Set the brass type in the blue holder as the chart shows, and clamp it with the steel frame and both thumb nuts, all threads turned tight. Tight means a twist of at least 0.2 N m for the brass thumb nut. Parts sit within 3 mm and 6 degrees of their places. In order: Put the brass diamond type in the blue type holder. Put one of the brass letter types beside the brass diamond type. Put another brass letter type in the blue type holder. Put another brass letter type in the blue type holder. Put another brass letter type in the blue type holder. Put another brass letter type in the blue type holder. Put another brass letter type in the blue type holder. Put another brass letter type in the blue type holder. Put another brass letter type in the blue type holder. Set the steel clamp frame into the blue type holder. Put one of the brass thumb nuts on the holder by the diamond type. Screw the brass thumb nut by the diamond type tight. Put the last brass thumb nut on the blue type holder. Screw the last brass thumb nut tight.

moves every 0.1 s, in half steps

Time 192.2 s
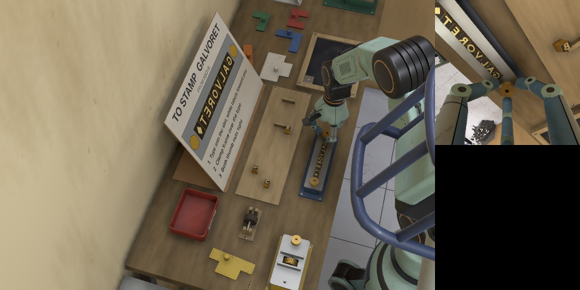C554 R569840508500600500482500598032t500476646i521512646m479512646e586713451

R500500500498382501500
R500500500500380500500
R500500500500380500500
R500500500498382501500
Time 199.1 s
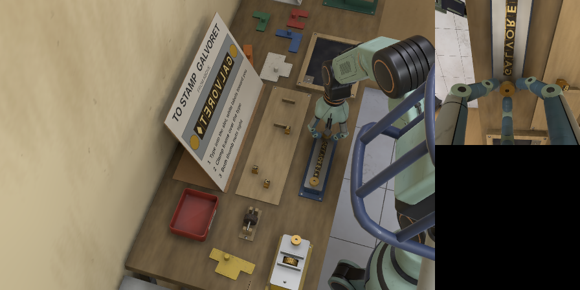C554 R569840508500600500422500563032t500476646i521512647m480512647e586713451

R500500500500384500500
R500500500498382501500
R500500500498380501500
R500500500500380500500
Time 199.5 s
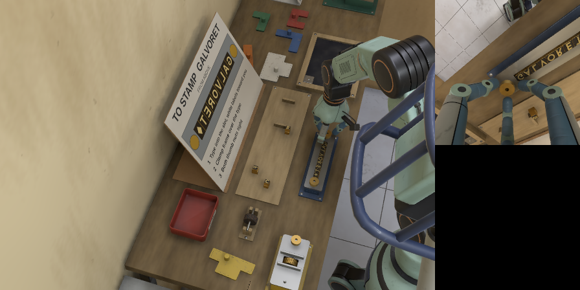C554 R569840508500600500400500490034t500476646i519517647m479512647e586713451

R503500498500382500500i501496500
R503500498500384500500i502494500
R500500500500382500500
R498500501498382501500i501499500
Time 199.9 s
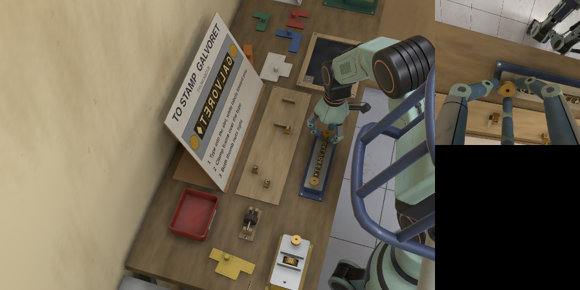C554 R569840508500600500444500417032t500476646i521512647m479512647e586713451

R500500500498382501500
R500500500500408500500i500501500
R500500500500456500500
R500500500500488500500
